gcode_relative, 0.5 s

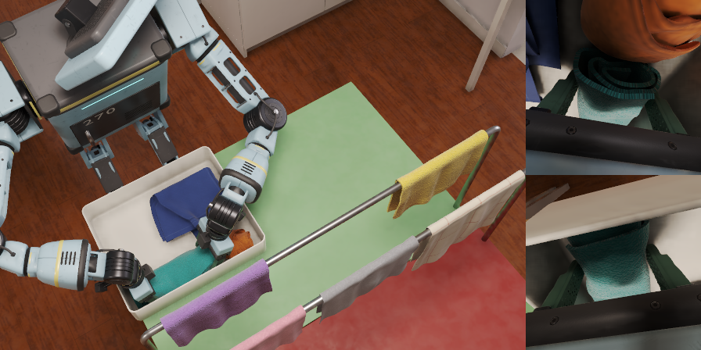R 502 -161 812, 0 16 -99, -100 2 0, 78. L 505 18 807, -1 -39 -92, 100 -2 0, 78. Base. Camera 1148 -119 2372, -43 23 -87, 53 85 -4

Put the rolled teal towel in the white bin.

T1 G91 G1 X-0.3 Y-1.6 Z17.2
T2 G91 G1 X0.2 Y5.9 Z16.6
